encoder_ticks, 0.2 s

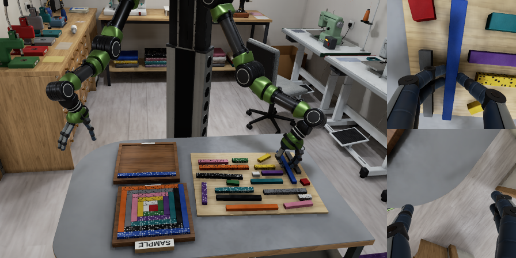R joints -9 46 39 14 -110 22, 685 -98 97, 20 2 -98, 96 -22 19, 126, tips 0 -75 146, 12 74 147, -12 74 147. L joints 70 32 52 32 -108 54, 312 693 33, 0 0 -100, 52 -86 0, 15, tips 0 16 145, 12 -16 147, -12 -16 147. Torso joints 732. Base. Camera 1437 773 828, -77 -36 -52, -45 89 4
1945,2566,2495,2210,795,2301,126,0,-75,146,12,74,147,-12,74,147,2845,2408,2636,2409,818,2665,15,0,16,145,12,-16,147,-12,-16,147,732,0,0,2048

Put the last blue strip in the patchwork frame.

1945,2566,2495,2210,795,2301,126,0,-75,146,12,74,147,-12,74,147,2834,2375,2734,2426,776,2714,1,0,8,142,12,-8,145,-12,-10,144,732,0,0,2048
